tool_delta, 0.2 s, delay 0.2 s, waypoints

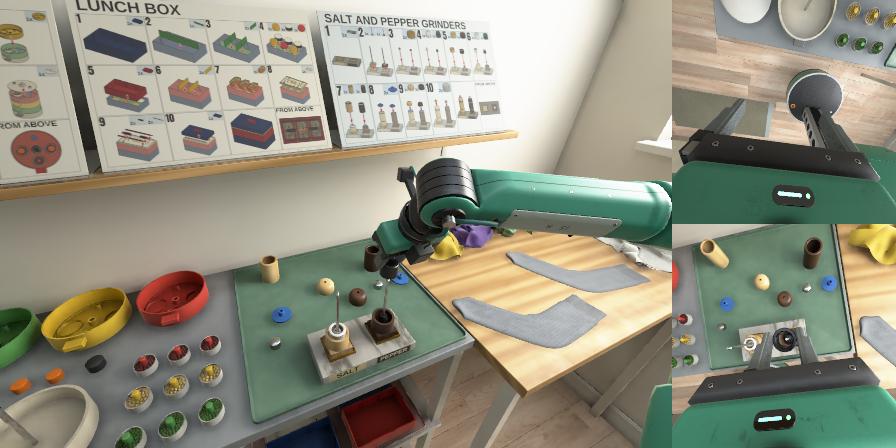R 105 331 434, -18 87 46, 93 0 38, 35. L -460 232 28, 0 100 0, 93 0 37, 110. Base. Head -22 30. Camera 568, 0 50 86, 100 0 0

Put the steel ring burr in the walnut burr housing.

R483500530500500501490 L500500500500500500500 B500500500 E501505
